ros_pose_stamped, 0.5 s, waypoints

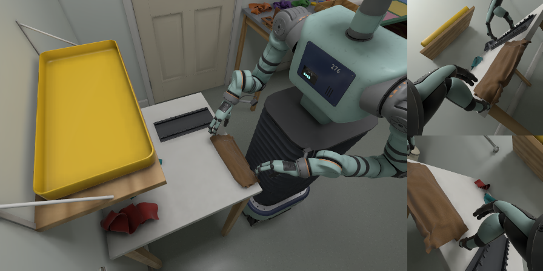R 388 -100 64, 11 8 -99, 92 36 13, 60, tips 13 4 105, 18 76 106, 3 78 105. L 321 134 42, 40 -20 -90, -80 39 -45, 52, tips 13 -7 105, 18 -72 105, 3 -72 105. Base. Camera 673 336 709, -26 -53 -80, -91 40 3
right_pose: {position: {x: 0.3880, y: -0.1003, z: 0.0642}, orientation: {x: 0.562, y: 0.824, z: 0.066, w: 0.022}}
right_gripper: {position: 0.0601}
right_thumb: {thumb_x: 0.0127, thumb_y: 0.0043, thumb_z: 0.1046}
right_index: {index_x: 0.0178, index_y: 0.0762, index_z: 0.1058}
right_middle: {middle_x: 0.0033, middle_y: 0.0777, middle_z: 0.1053}
left_pose: {position: {x: 0.3212, y: 0.1339, z: 0.0415}, orientation: {x: -0.514, y: 0.827, z: -0.197, w: 0.117}}
left_gripper: {position: 0.0517}
left_thumb: {thumb_x: 0.0126, thumb_y: -0.0074, thumb_z: 0.1050}
left_index: {index_x: 0.0176, index_y: -0.0719, index_z: 0.1053}
left_middle: {middle_x: 0.0030, middle_y: -0.0717, middle_z: 0.1054}
base: {forward: 0.0000, left: 0.0000, turn_left: 0.000}

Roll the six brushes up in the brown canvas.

right_pose: {position: {x: 0.3933, y: -0.0982, z: 0.0603}, orientation: {x: 0.609, y: 0.792, z: 0.042, w: 0.019}}
right_gripper: {position: 0.0586}
right_thumb: {thumb_x: 0.0128, thumb_y: 0.0039, thumb_z: 0.1047}
right_index: {index_x: 0.0178, index_y: 0.0749, index_z: 0.1052}
right_middle: {middle_x: 0.0033, middle_y: 0.0757, middle_z: 0.1053}
left_pose: {position: {x: 0.3437, y: 0.1305, z: 0.0462}, orientation: {x: -0.593, y: 0.792, z: -0.120, w: 0.078}}
left_gripper: {position: 0.0630}
left_thumb: {thumb_x: 0.0125, thumb_y: -0.0019, thumb_z: 0.1048}
left_index: {index_x: 0.0176, index_y: -0.0765, index_z: 0.1051}
left_middle: {middle_x: 0.0030, middle_y: -0.0763, middle_z: 0.1053}
